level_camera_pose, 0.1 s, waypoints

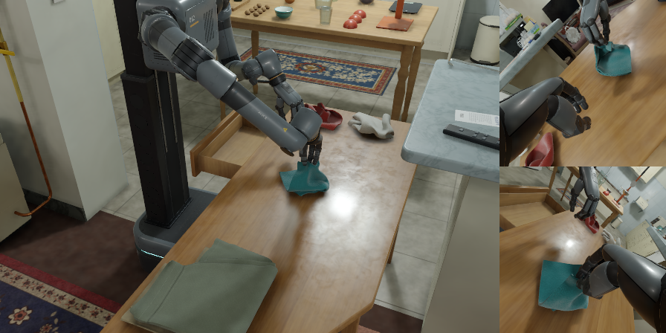R 163 827 1226, -1 100 0, 34 0 94, 0, tips 17 43 122, 24 58 124, 6 59 125, -13 51 121. L 124 825 1480, 0 100 0, -77 0 64, 16, tips 18 -33 122, 25 -64 123, 6 -68 124, -15 -70 121. Base. Camera 1657, -1 57 82, 100 1 0
R541707557499600500534500594000t500500500i500500500m500500500r500500500 L531706620500600500423500564016t500500500i500500500m500500500r500500500 B500500500

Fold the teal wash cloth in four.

R542704553499600500552500585000t504525487i499483493m500489495r500501500 L529708608500600499423501563029t499510502i500494501m500498502
